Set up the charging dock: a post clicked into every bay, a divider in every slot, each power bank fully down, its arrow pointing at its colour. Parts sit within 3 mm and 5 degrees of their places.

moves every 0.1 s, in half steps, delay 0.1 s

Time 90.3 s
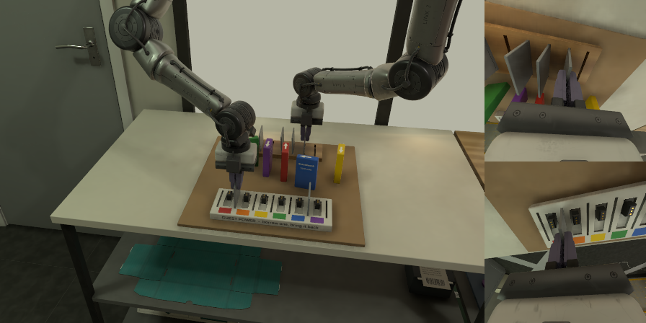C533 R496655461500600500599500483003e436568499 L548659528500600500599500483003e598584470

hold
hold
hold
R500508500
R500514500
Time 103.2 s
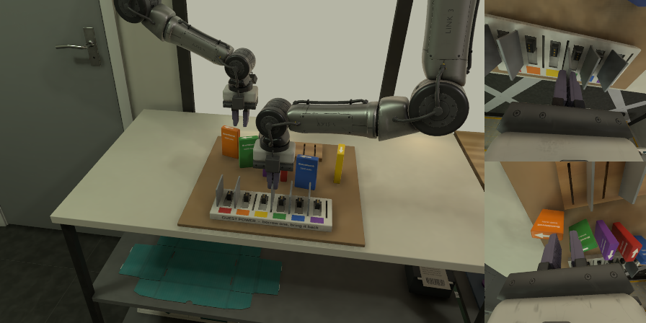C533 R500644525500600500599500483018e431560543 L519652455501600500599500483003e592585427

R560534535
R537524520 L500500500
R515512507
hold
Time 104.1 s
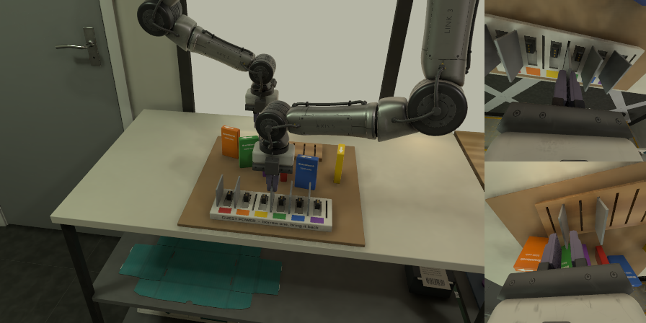C533 R514651534500600500599500483018e442568546 L518653455500600500599500483003e592585427

R496530497 L502504511
R500528500 L501504504
R504524499 L498508500
R506516499500500500482 L498510500
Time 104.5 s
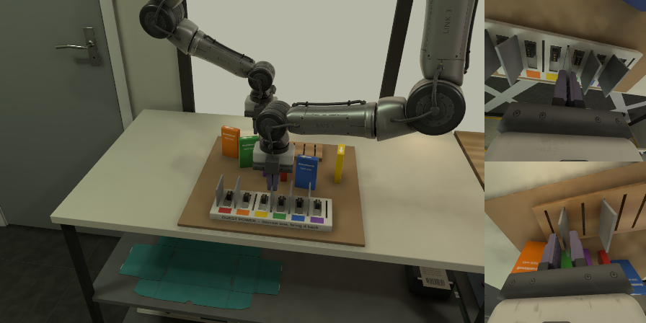C533 R514657534500600500598500482018e444569545 L519654457500600500599500483003e592585428

R504508499 L500508502
L504506503
L504508503
L500510500
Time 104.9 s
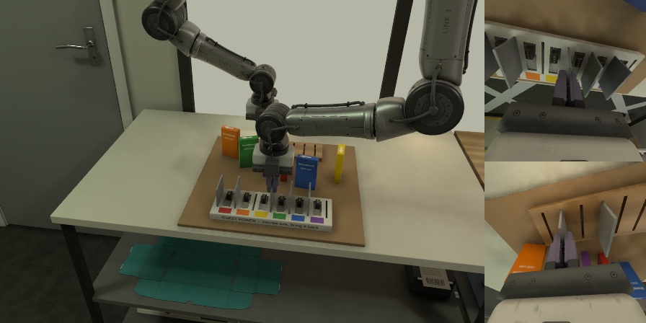C533 R514659533500600500598500482004e445570544 L519655457500600500599500483003e591585429

hold
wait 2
L500508498
L500514498
L500520500
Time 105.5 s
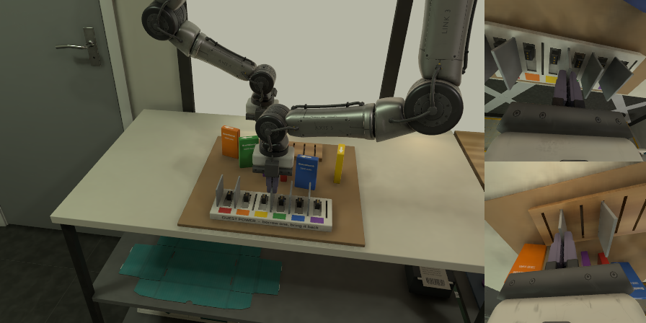C533 R515659534500600500598500482003e445570544 L518656457500600500599500483003e591585429

L500522500
L500516500
hold
hold
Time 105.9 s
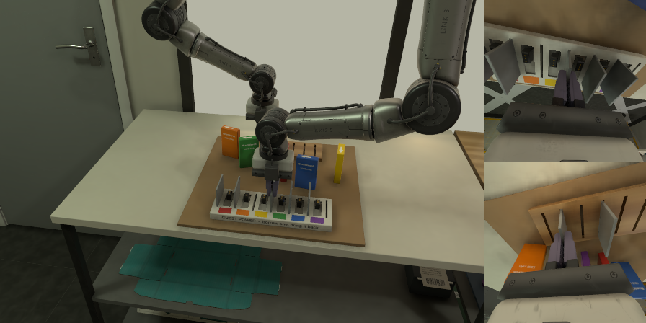C533 R514659534500600500598500482003e445570544 L518658457501600500599500483003e590585429

L500504500500500500514
R500498500 L500502500
R500484500 L500500500
R496468499
R486442491
R471420480 L500498500
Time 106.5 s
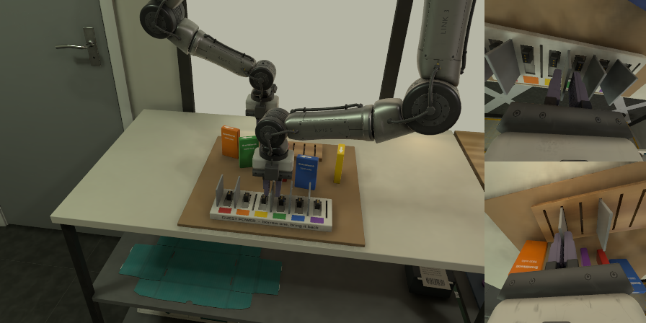C533 R514654533500600500598500482003e444569545 L519658457501600500599499483017e590585429

R460402463 L498486500
R455394448 L502474500
R455400428 L513462507
R459416410e453472462 L531458520
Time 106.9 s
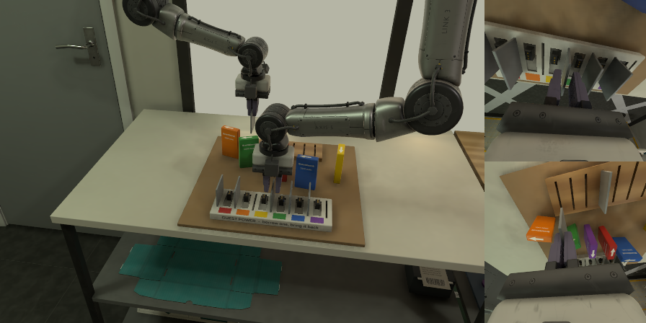C533 R506634525500600500598500482003e434561546 L519654457500600500599500483017e591585429

R467444389 L552456547
R474470376500498500500 L565458572
R487500371 L565466595
R496524371 L551474610
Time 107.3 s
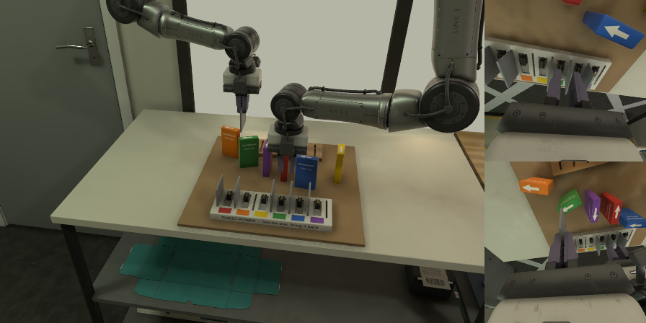C533 R500624502500600500598500483003e426558535 L529645468500600500599500483017e600584431

R505544374 L535486621
R512558380 L524494625
R521568388 L513502627
R525574395 L503510627
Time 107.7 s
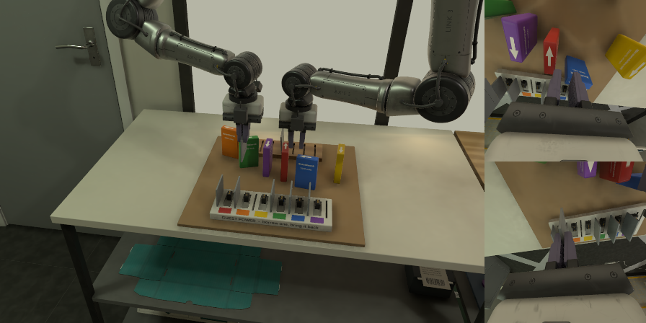C533 R501634477500600501599500483003e431565517 L536643493500600500599500483017e603586445

R529576408 L491518627
R526572424 L483524623
R519554449 L477526612500500502500
R509536473 L475526595
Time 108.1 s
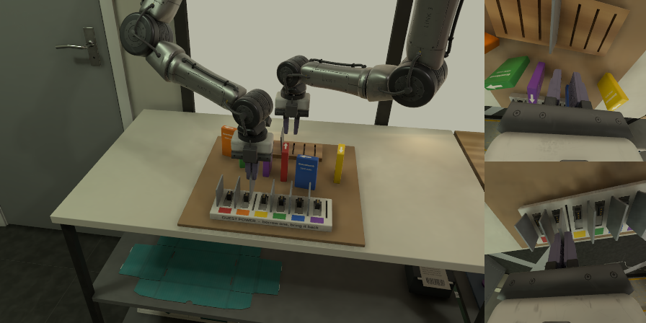C533 R506649459500600501598500483003e442572501 L535647518501600500599499483017e596586464

R504518493 L478522567
L486516540
R500500500 L493508515
hold
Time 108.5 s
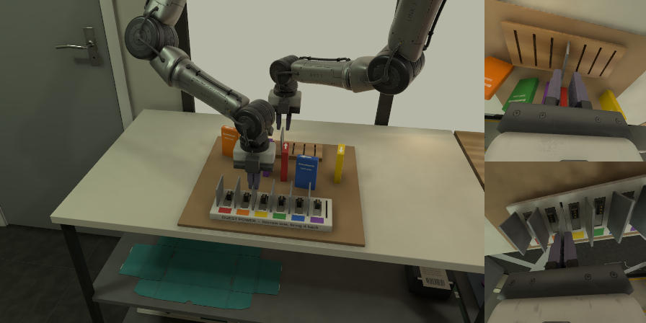C533 R507652457500600500599500483003e445573499 L531651531500600500599500483017e588583476

hold
hold
hold
R501502506500498500500 L500514500
R500504510 L498526498
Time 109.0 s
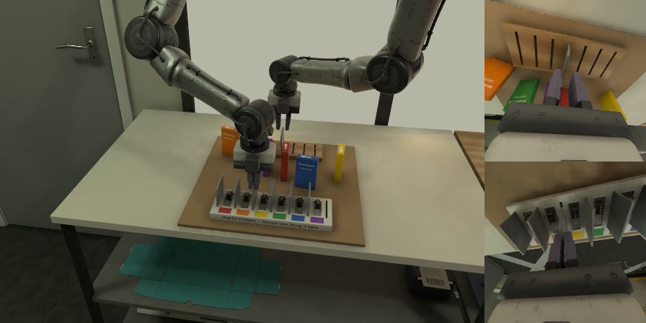C533 R507652457500600500599500483003e445573499 L531651531500600500599500483017e587583476

R500506510 L498532498
R499506504 L500528500
R500508500 L504524501
R500510498 L506516499500500500483
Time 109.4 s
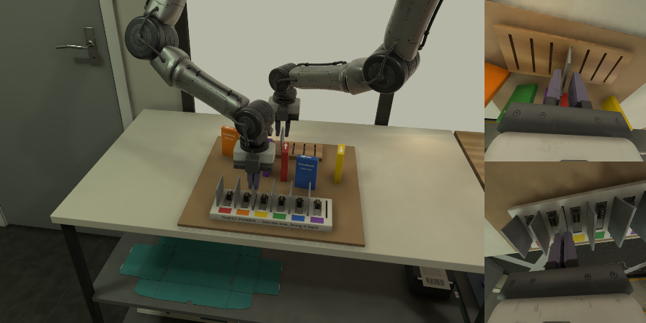C533 R507654458500600500599500484003e445573500 L531657531500600500599500483017e585583477

R502508500 L504508499
R504504503
R502508502
R500510500
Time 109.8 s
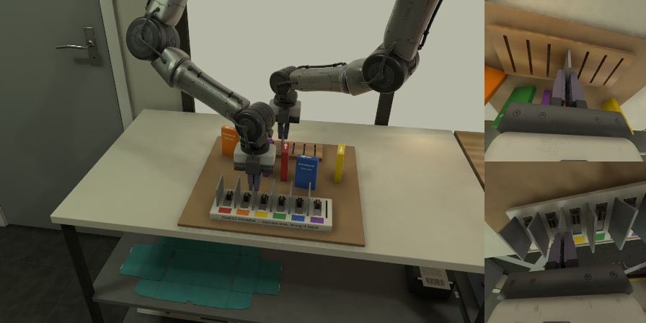C533 R507655459500600500599500484003e446574500 L531659531500600500599500483004e585583477

hold
hold
hold
R500508500
R500512500
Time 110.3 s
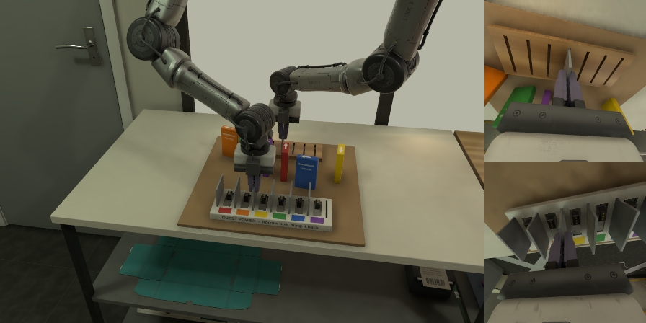C533 R507656459500600500599500484003e446574500 L531659531500600500599500483003e585583477

R500518500
R500520500
R500516500
R500510500
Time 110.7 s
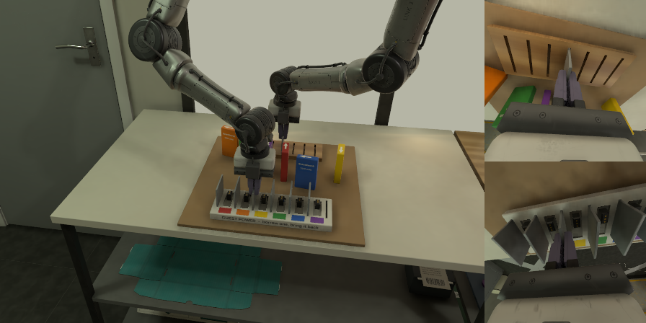C533 R507658459500600500599500484003e447574499 L531659531500600500599500483003e585583477

hold
hold
R500506500500500500514 L502486498
R500502500 L502470498
L503442496
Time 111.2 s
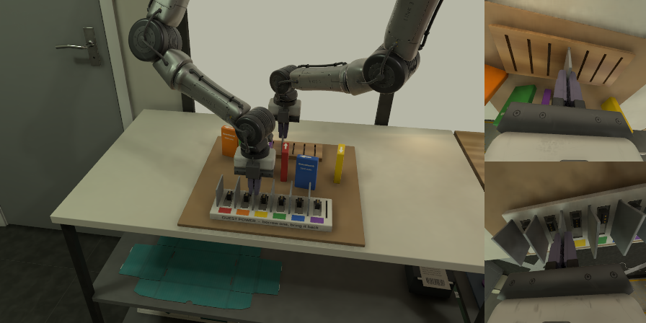C533 R507658459500600500599500484003e447575499 L531657531500600500599500483003e585583477

R500500500 L502418488
L507402467
L516402442
L523420417
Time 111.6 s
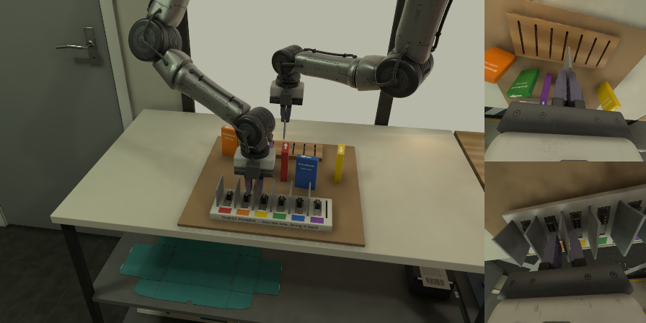C533 R507658459500600500599500484017e447575500 L532640526500600500599501483003e592584473

L527440397
L530464384
L531480378
L533494376
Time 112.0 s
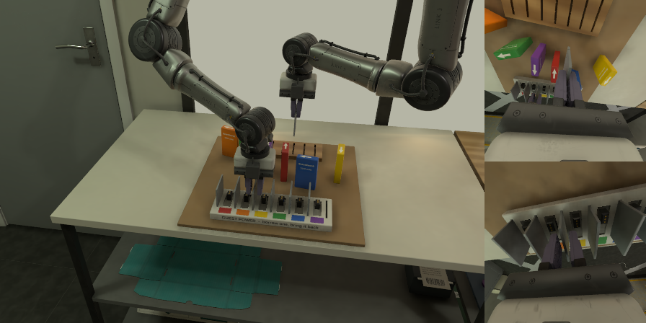C533 R507658459500600500599500484017e447574500 L538629506500600500599500483003e602585459

R500498500500500500520 L531498376
R500486500 L531502376
R502472502 L531504378
R509456514 L533514378
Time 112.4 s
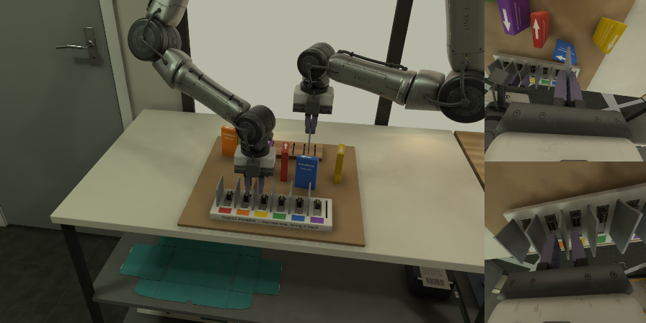C533 R507656459500600500599500484026e447574500 L544628480500600500599500483003e613583439

R522448535 L532526384
R539450567500498500500 L530550394
R555458593 L525570409
R564466609 L517584436
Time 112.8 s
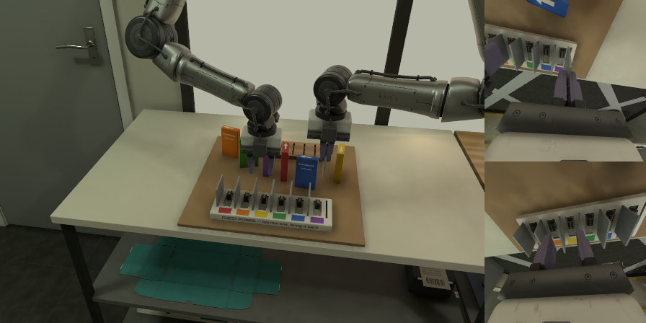C533 R513646468500600499599500484037e444574503 L550636457500600500599500483003e622576422

R565474611502498500500 L510584461
R561486604 L504568482
R554498588 L501544494
R537510560 L500520498
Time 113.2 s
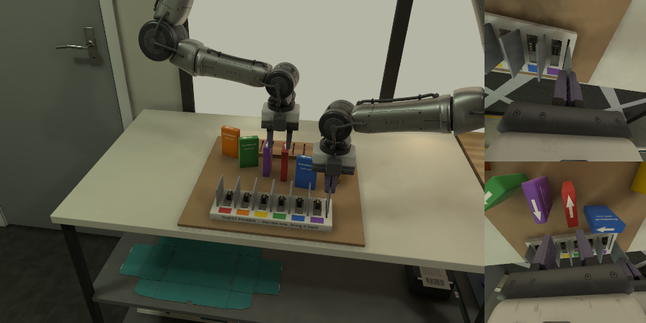C533 R526641489500600500599500485037e449577514 L552651449500600500599500483003e622575418

R520518533
R506516509
L500500500
hold
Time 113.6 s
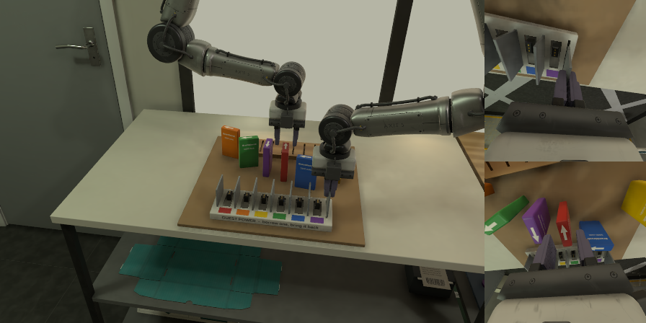C533 R530644495500600500599500485037e453579518 L552653449500600500599500483003e622575419

hold
hold
R498516500500498500500 L501502506
R498532500 L500504510
R498542500 L500504510
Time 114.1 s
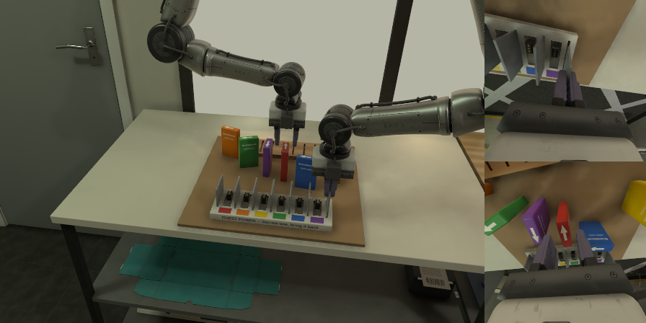C533 R530645495500600500599500486037e454579518 L552653450500600500599500483003e622575419

R500542500 L501504504
R500534500 L500508502
R502522500500500500463 L498510500
R500510500 L500508502
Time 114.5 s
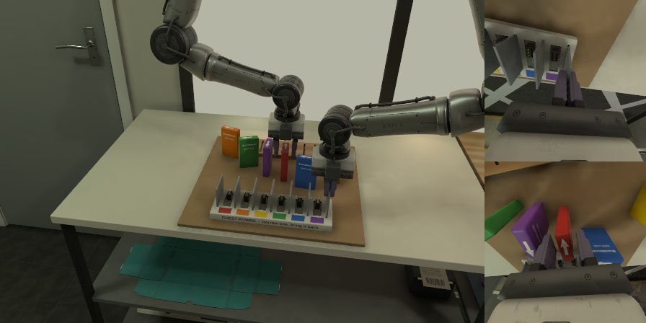C533 R529653495500600500599500486037e456580517 L553654451500600500599500483003e621576420

L504504503
L504508503
L500510500
hold
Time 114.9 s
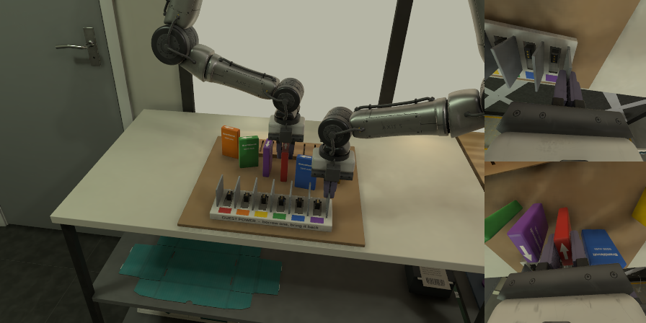C533 R529655495500600500599500486019e456580517 L553655451500600500599500483003e621576420

hold
hold
L500508500
L500514500
L500520500
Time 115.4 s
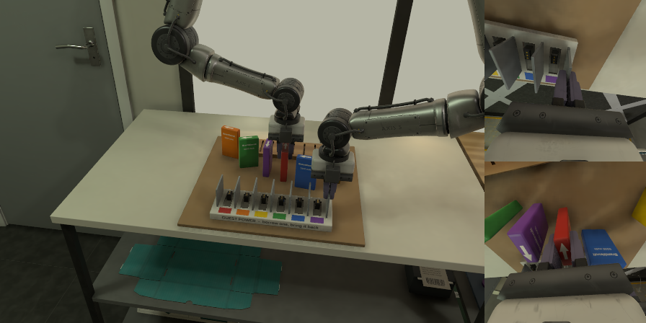C533 R529655495500600500599500486019e456580517 L553656451500600500599500483003e621576420

L500522500
hold
L500510500
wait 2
R500486500 L500506500500500500514
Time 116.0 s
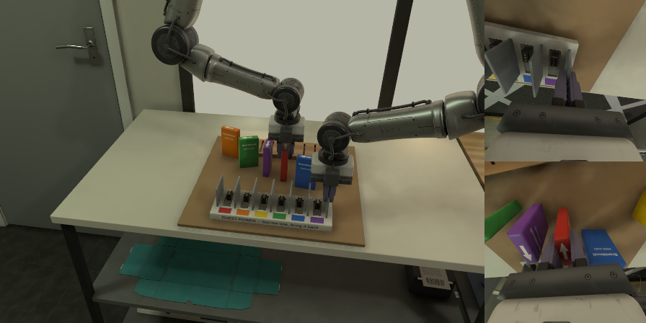C533 R529655495500600500599500486019e456580517 L553658451500600500599500483003e620577421

R498470500498506500500 L500502500
R493456496500528500500 L500500500
R487448491500552500500
R481448482500572500500
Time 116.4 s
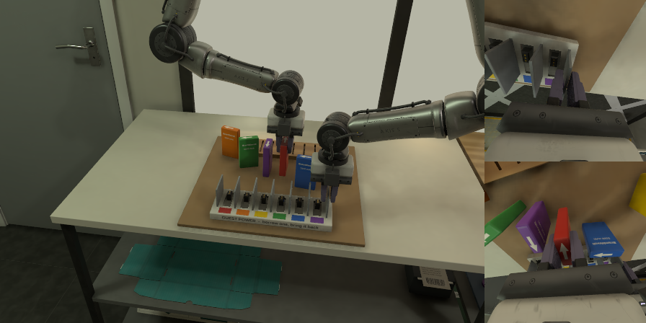C533 R528648495500600500596500474019e455580519 L552658451500600500599500483016e620577421

R474454476500582500500
R467462473500588500500
R463468470500588500500 L500498500500500500520
R462472468500588500500 L500486500
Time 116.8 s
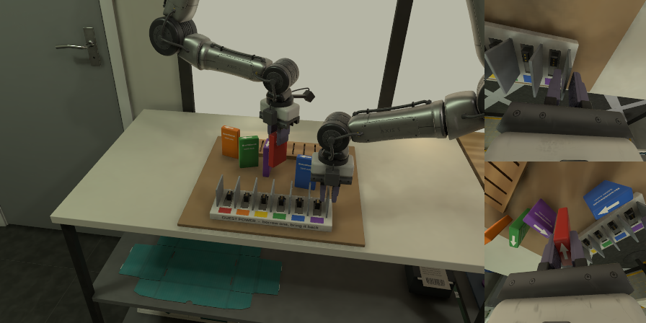C533 R523639490500600500565500424019e453578529 L552658451500600500599500483021e620577421

R460476465500590502500 L500472500500502500500
R460478463500590502500 L498460508500518500500
R460480463500588500500 L494454519500536500500
R457484463500588500500 L489458533500560500500
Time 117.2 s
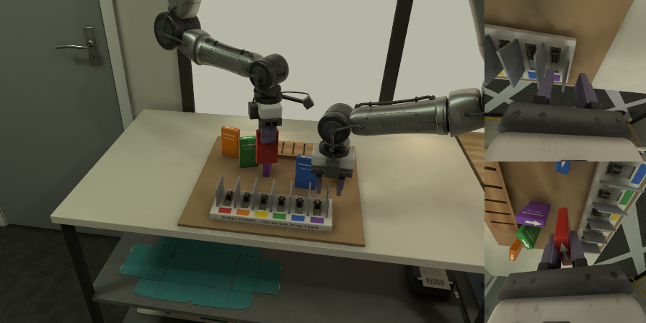C533 R515634483500600500507500400019e455577537 L552652452500600500597500475037e621576419

R455486462500588500500 L485466544500578500500
R457486463500588502500 L483472554500586500500
R457488463500590502500e538508522 L482476558500588500500
R458492463500590500500 L482480558500588500500
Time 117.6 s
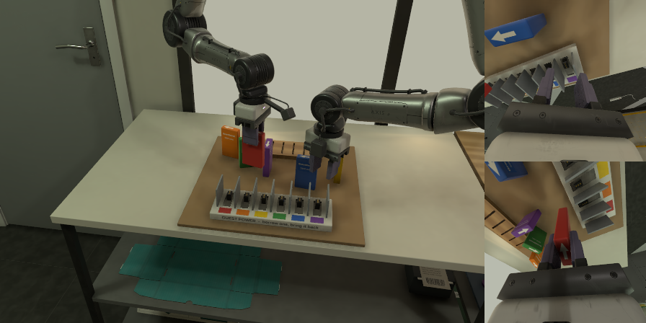C533 R505631475500600500447500415019e459577542 L549645462500600500570500429037e614576415

R457496463500588500500 L482484558500588498500
R457500461500588502500 L482486558500588498500
R457506463500586502500 L482490558500588500500e426512501
R464514468500580500500 L485498552500580500500e431510507
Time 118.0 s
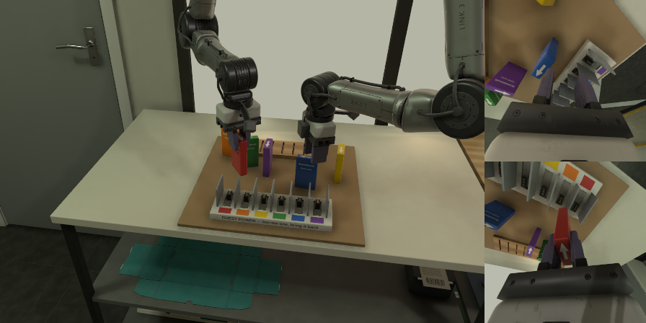C533 R496631467500600500407500464019e468580544 L546641474500600500514500401037e600579413

R470524476500570500500 L487506546500566500500
R479542482498558500500 L490512531500546500500
R488556487498542502500 L494518517502526498500
R495552495500524502500 L500514508502510498500
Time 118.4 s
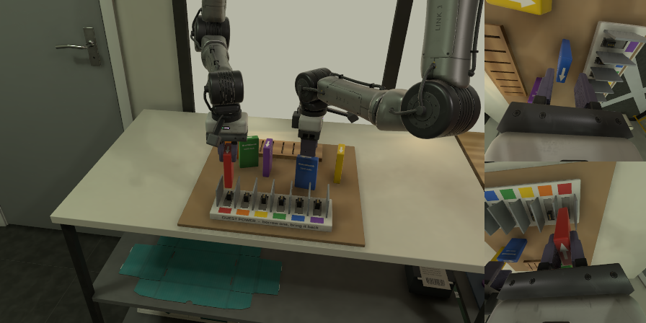C533 R491638463501600500401501510019e478582543 L543643482500600499472499404037e587581414

R498538498 L500506502
R498520500500500500500
R500506500
hold
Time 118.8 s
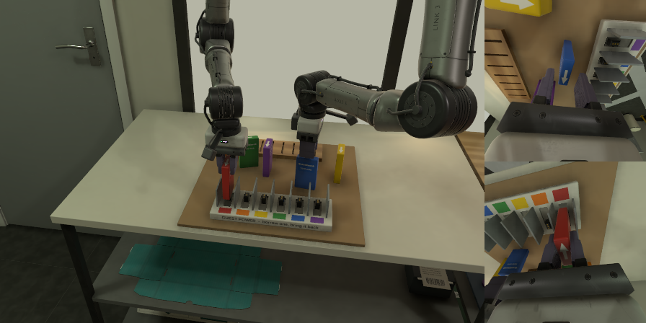C533 R490645462500600500401500517019e481583542 L543644482500600500470500405037e586581415

hold
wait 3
R500504500 L500516500500502500500
R500508500 L500532500
R500512500 L500542500
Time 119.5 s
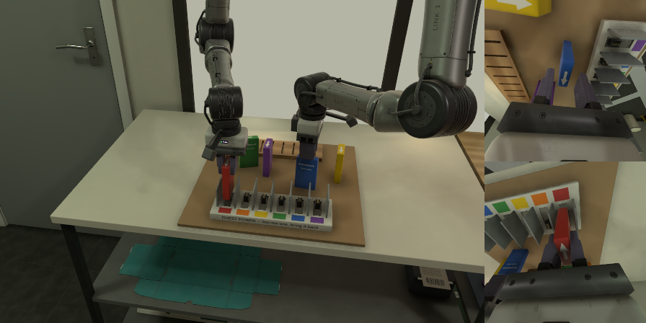C533 R490645462500600500401500517019e481583542 L543646482500600500469500405037e586581415

R500516500 L500542500
R500516500 L500534500
R500516500 L500522500500500500463
R500518500 L500510500
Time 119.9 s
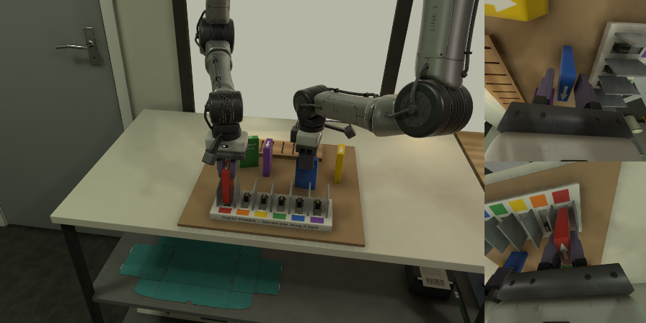C533 R490648462500600500401500517019e481583541 L543654482500600500469500405037e585582417

R500520502
R500520502
R500518502
hold
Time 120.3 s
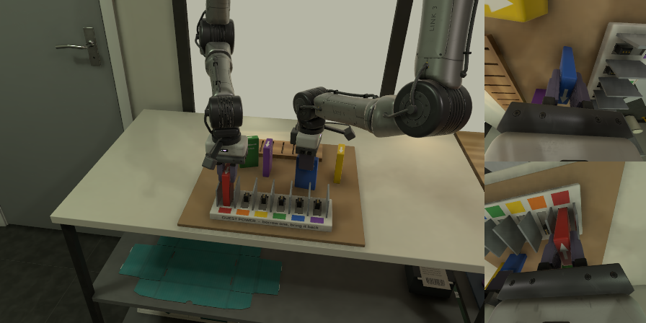C533 R490651462500600500401500517019e482583540 L543655482500600500469500405019e585582417

R500510502
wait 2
R500506500500500500513 L500484500
R500502500 L500466498500494500500
R500500500 L499446496500468500500
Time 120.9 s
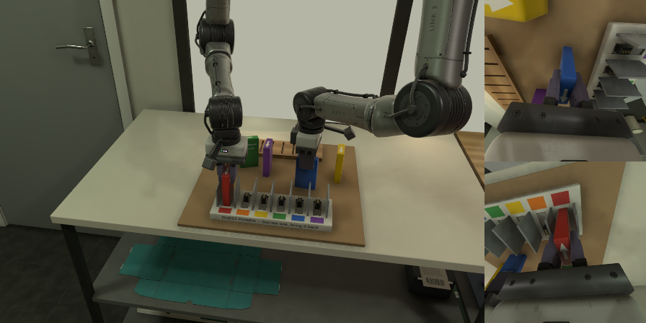C533 R490651462500600500401500517019e482583540 L543654482500600500469500405018e585582417

L496432489500440500500
L494424478500422500500
R500498498 L491426465500412500500e563498511
R500486498 L488438449498408500500e563496513
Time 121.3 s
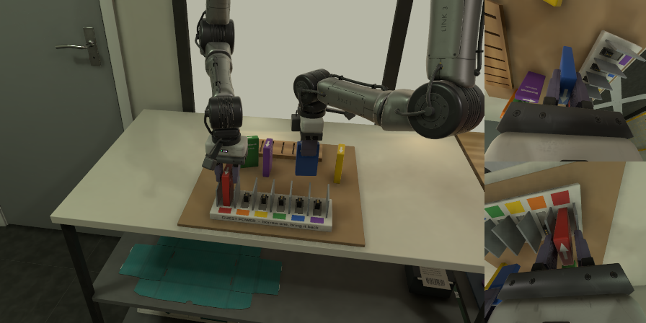C533 R490651462500600500401500517032e482583540 L543641480500600501504501400018e593581416

R500470502500500500505 L484450438498408500500
R500454510500496500500 L480468427498408500500
R497446524500490500500 L479484424500410500500
R499456557500470500500 L481504431500416500500
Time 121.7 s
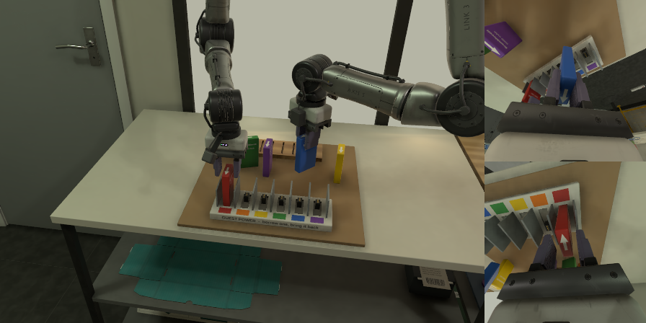C533 R490645462500600500401500516037e481583542 L539630467500600500565500424018e604580418

R500472590500450500500 L485524444500426502500
R500486612502434500500 L489550463498436502500
R501492618500430500500 L494564478498446500500
R500498622500428500500 L496560489500466500500
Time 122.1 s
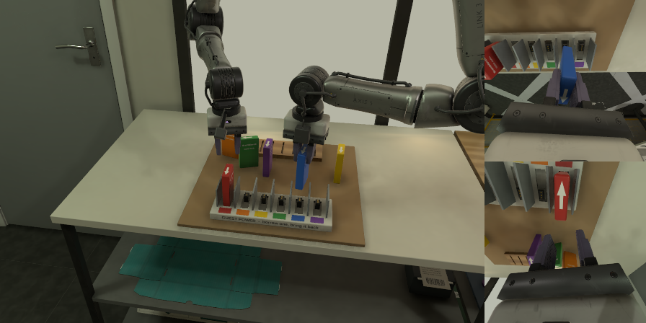C533 R490638478500600500401500485037e470575556 L536635456500600500595500469018e610580421

R499502624500428500500 L498544498
R498506620500428500500 L500522500
R499508616500428500500 L500508500
R500514610502432500500
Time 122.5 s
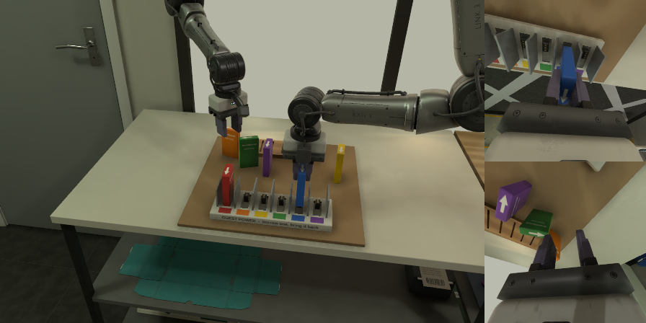C533 R490638503500600499422499438037e455561570 L536644454500600500599500483018e610581424

R501520598502442500500
R501524567500462498500
R499524536500482498500
R500516512
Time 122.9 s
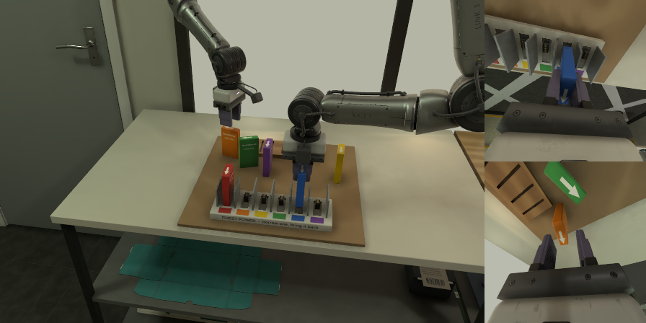C533 R490642523500600500453500412037e447551575 L536644454500600500599500483018e610581424

hold
R500502500
L500498500
hold
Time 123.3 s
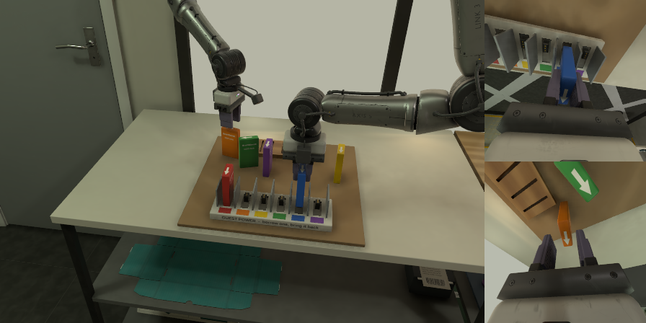C533 R490644525500600500455500411037e447550575 L536644454500600500599500483018e610581424

hold
hold
R500516500 L500504500
R498532500 L500508500
R498542498 L500512500
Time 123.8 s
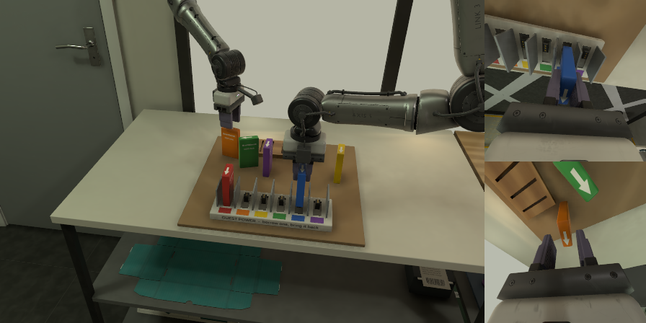C533 R490645525500600500455500411037e447551575 L536645454500600500599500483018e610581424

R500542500 L500514500
R500534500 L500516500
R502522500500502500463 L500516500
R500510500 L500518500
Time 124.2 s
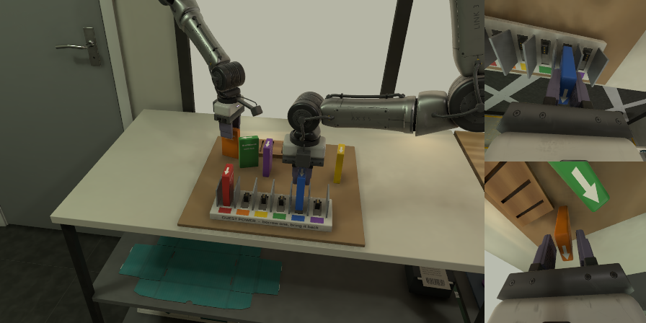C533 R490653525500600500455500411037e450555573 L536647454500600500599500483018e609581425

L500520500
L500520500
L500518500
hold
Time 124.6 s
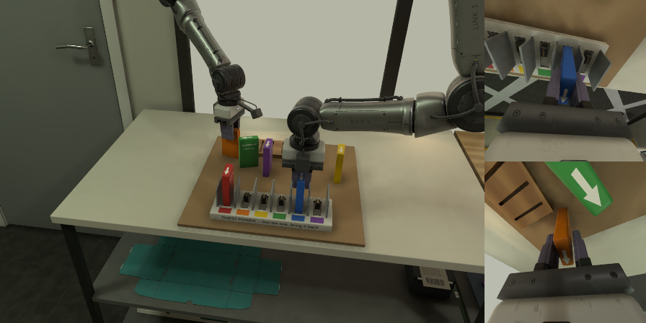C533 R490655525500600500454500411021e451556573 L536650454500600500599500483018e609581425

hold
R498486500 L500506500500500500512
R498470500500496500500 L500502500
R500442498500484500500
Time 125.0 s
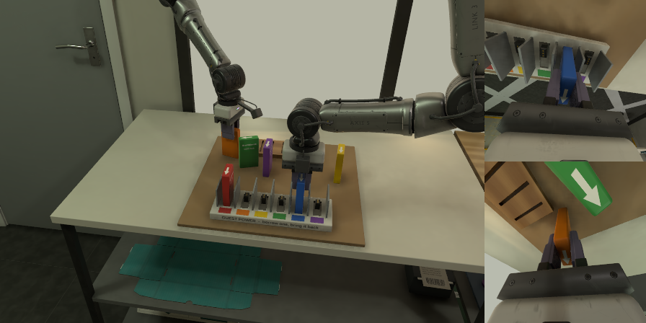C533 R490654524500600500454500411019e450555573 L536651454500600500599500483018e608582425

R502418492500470500500 L500500500
R504400480500454500500
R505396466500442500500 L500496500
R511400447500434500500 L500486500
